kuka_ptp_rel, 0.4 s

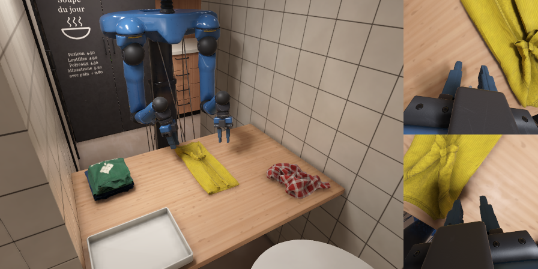R joints -10 -11 140 9 -113 -31, 369 -132 106, 24 19 -95, 71 -71 3, 32. L joints -14 0 128 1 -109 -28, 452 117 107, 32 -10 -94, -66 -74 -15, 32. Torso joints 648. Base. Camera 1389 -536 829, -75 41 -52, 48 88 1

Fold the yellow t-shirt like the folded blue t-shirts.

R: PTP_REL {A1 -0.27, A2 -4.05, A3 4.21, A4 -5.81, A5 0.98, A6 -13.84}
L: PTP_REL {A1 4.03, A2 -8.39, A3 9.88, A4 1.12, A5 -2.93, A6 -16.70}
